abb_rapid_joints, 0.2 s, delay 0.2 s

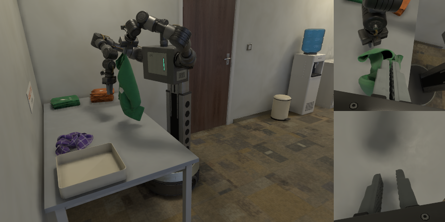R joints 114 19 -114 114 -71 12 73, 482 -160 993, 5 -7 -100, -95 -32 -3, 22. L joints 121 32 -81 98 -59 48 81, 458 49 1299, -16 -69 -70, -96 27 -5, 3. Torso joints 731. Base. Camera 1338 1287 1454, -66 -66 -36, -70 72 -2
T_ROB_R: MoveAbsJ [114.4,19.1,-113.8,114.2,-70.9,12.0,73.4], vmax, fine, tool0;
T_ROB_R: g_MoveTo 21.9;
T_ROB_L: MoveAbsJ [120.7,32.2,-81.0,98.1,-58.5,48.4,81.2], vmax, fine, tool0;
T_ROB_L: g_MoveTo 3.1;
Set_torso [730.7];
Set_base [0.0,0.0,0.0];

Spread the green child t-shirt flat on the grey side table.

T_ROB_R: MoveAbsJ [114.5,20.4,-114.0,115.2,-71.1,11.7,74.0], vmax, fine, tool0;
T_ROB_L: MoveAbsJ [120.7,33.2,-80.7,98.9,-58.8,48.1,81.7], vmax, fine, tool0;
T_ROB_L: g_MoveTo 0.0;
Set_base [0.0,0.0,-1.4];
